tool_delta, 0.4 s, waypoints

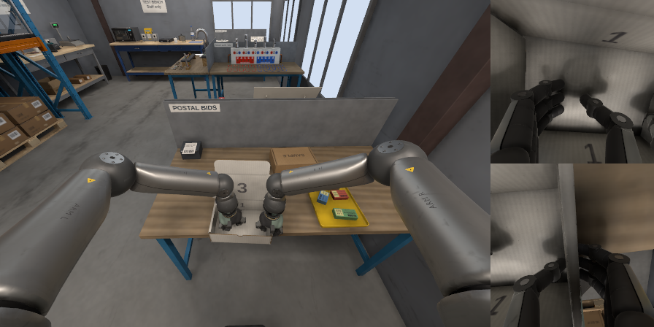R 103 718 377, 1 99 10, 100 -1 -4, 13, tips 0 -17 143, 23 14 144, 0 13 144, -23 13 144. L -55 720 405, 4 98 20, 100 -4 0, 23, tips 0 21 145, 23 -21 146, 0 -20 146, -23 -19 145. Base. Camera 745, 0 66 75, 100 0 0

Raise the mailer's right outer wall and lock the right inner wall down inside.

R501502499500500500487t500522491i500488497m500488497r500489497 L497498511499501500501t500500500i500500500m500500500r500481507 B500500500
